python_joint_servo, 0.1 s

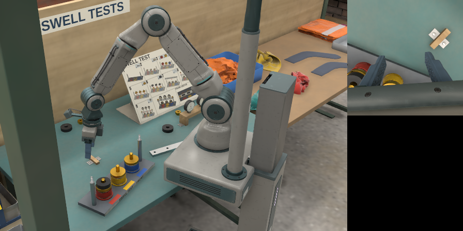R joints -14 33 24 115 -28 30 30, 463 263 967, 11 6 -99, 46 -89 0, 65. Torso joints 601. Base. Camera -439 1325 1967, 39 -76 -53, -88 -47 2
arm.servo_j([-0.242, 0.577, 0.422, 2.010, -0.486, 0.522, 0.529])
arm.gripper.move(0.065)
torso.move(0.601)
base.move(0.000, 0.000, 0.000)

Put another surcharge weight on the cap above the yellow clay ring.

arm.servo_j([-0.159, 0.647, 0.399, 1.903, -0.465, 0.572, 0.465])
